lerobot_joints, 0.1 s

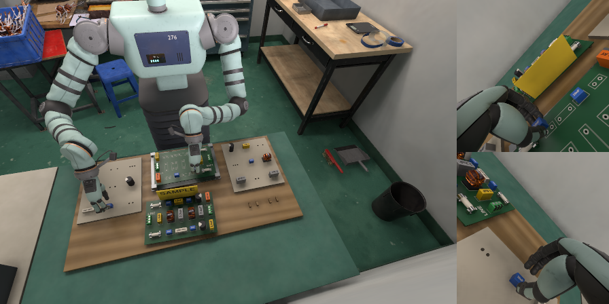R joints 28 45 -24 101 56 -85 60, 526 -278 61, 0 0 -100, 100 0 0, 21, tips 13 22 105, 20 56 106, 5 56 105. L joints 33 13 -40 108 40 -116 89, 456 38 66, 1 -1 -100, -100 0 -1, 7, tips 13 -29 104, 20 -49 105, 5 -49 105. Torso joints 312. Base. Camera 897 32 757, -57 17 -80, 23 97 5
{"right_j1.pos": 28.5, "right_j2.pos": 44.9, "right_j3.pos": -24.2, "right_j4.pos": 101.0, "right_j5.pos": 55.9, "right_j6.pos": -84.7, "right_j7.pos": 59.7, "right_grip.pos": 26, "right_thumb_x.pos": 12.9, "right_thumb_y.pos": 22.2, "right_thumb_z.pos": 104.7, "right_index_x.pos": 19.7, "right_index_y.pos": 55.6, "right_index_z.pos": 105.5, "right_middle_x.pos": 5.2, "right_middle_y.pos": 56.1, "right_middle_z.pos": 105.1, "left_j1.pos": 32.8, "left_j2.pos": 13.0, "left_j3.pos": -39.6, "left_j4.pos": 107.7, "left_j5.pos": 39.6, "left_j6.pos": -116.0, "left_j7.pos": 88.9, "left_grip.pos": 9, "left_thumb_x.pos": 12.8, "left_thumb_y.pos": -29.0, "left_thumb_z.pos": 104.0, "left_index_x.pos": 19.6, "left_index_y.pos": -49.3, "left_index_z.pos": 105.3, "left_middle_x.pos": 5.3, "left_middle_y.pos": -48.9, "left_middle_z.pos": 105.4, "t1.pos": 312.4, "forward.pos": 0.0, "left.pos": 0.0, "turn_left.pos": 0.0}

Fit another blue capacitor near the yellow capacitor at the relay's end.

{"right_j1.pos": 28.0, "right_j2.pos": 44.3, "right_j3.pos": -24.7, "right_j4.pos": 100.2, "right_j5.pos": 54.5, "right_j6.pos": -83.3, "right_j7.pos": 59.1, "right_grip.pos": 26, "right_thumb_x.pos": 13.0, "right_thumb_y.pos": 22.1, "right_thumb_z.pos": 104.6, "right_index_x.pos": 19.7, "right_index_y.pos": 55.7, "right_index_z.pos": 105.5, "right_middle_x.pos": 5.1, "right_middle_y.pos": 56.7, "right_middle_z.pos": 105.1, "left_j1.pos": 32.8, "left_j2.pos": 13.8, "left_j3.pos": -40.5, "left_j4.pos": 107.6, "left_j5.pos": 39.0, "left_j6.pos": -114.4, "left_j7.pos": 88.0, "left_grip.pos": 0, "left_thumb_x.pos": 13.4, "left_thumb_y.pos": -38.9, "left_thumb_z.pos": 101.0, "left_index_x.pos": 18.8, "left_index_y.pos": -44.0, "left_index_z.pos": 103.4, "left_middle_x.pos": 5.2, "left_middle_y.pos": -43.8, "left_middle_z.pos": 103.1, "t1.pos": 312.4, "forward.pos": 0.0, "left.pos": 0.0, "turn_left.pos": 0.0}
